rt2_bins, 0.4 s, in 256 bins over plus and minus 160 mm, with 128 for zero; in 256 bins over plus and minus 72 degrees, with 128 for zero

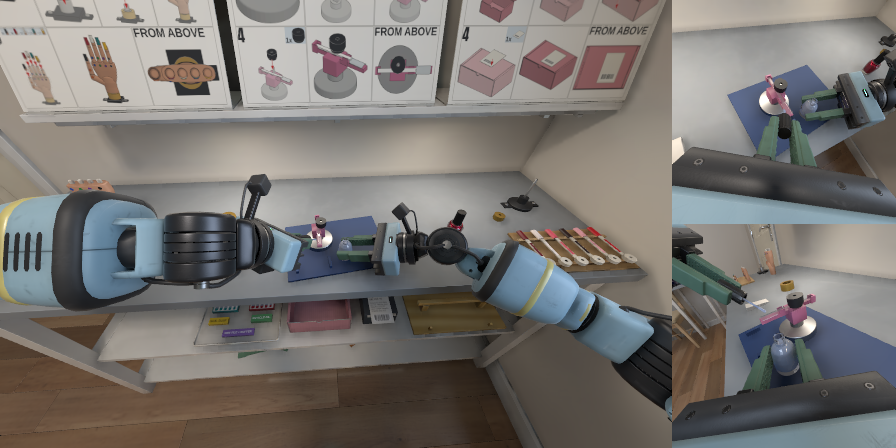R 574 -32 811, 27 92 -30, 96 -28 1, 32. L 534 58 881, 64 -40 -66, -53 -85 0, 16. Base. Head -1 43. Camera 227 -2 1211, 73 -2 -68, -3 -100 0

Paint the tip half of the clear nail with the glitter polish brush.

0 128 128 128 128 128 128 207 123 125 127 128 128 128 236 128 128 128 128 128
